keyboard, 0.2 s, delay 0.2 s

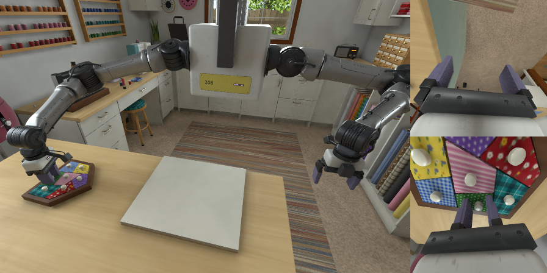R -569 518 531, 1 100 0, 14 0 -99, 30. L 424 460 462, 0 100 0, 97 0 -25, 94. Base. Camera 1398, 0 54 84, 100 -1 0

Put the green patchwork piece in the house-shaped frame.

R> d7 r30
